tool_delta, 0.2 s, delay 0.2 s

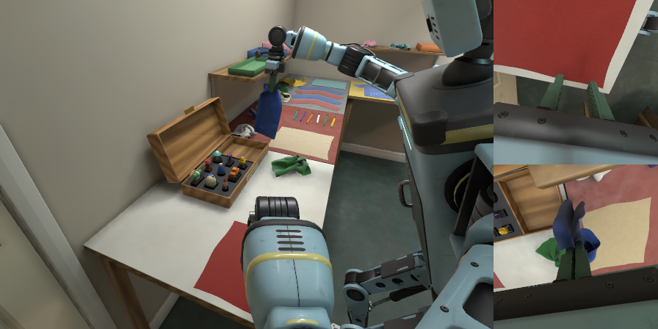R 118 299 1069, -3 100 1, 39 1 92, 2. L 58 512 303, 0 100 0, 92 0 -38, 38. Base. Camera 1374, 1 55 84, 100 -3 0

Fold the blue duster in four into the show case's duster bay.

R496501501500499500498 L500500500500500500500
